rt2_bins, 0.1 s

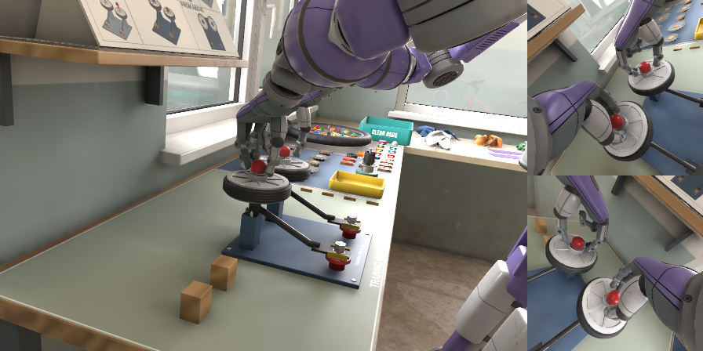R 455 -75 165, -1 -1 -100, 88 48 -1, 38, tips 15 20 125, 24 73 126, 6 74 126, -10 40 65. L 454 73 165, -1 0 -100, -81 59 1, 39, tips 15 -20 124, 23 -73 125, 6 -73 126, -10 -40 66. Base. Camera 231 756 349, 29 -92 -27, -94 -33 10

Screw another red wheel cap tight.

0 127 128 127 128 128 164 153 128 128 128 128 128 128 128 128 128 128 128 128 129 128 128 128 126 164 154 128 127 128 128 128 128 128 128 128 128 128 128 128 128 128
